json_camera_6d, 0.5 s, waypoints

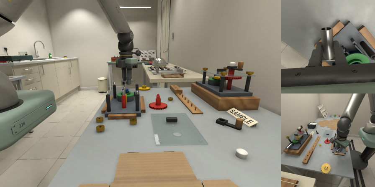R -71 -61 761, 1 96 28, 78 17 -61, 21. Base. Camera 1029, -1 -96 -28
{"arm": {"position": [-0.071, -0.061, 0.761], "rotation": [0.629, -0.219, 0.746, 0.777, 0.168, -0.606], "gripper": 0.021}, "base": [0.000, 0.000, 0.000]}

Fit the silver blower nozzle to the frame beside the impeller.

{"arm": {"position": [-0.047, -0.042, 0.736], "rotation": [-0.019, -0.281, 0.960, 1.000, -0.012, 0.016], "gripper": 0.000}, "base": [0.000, 0.000, 0.000]}
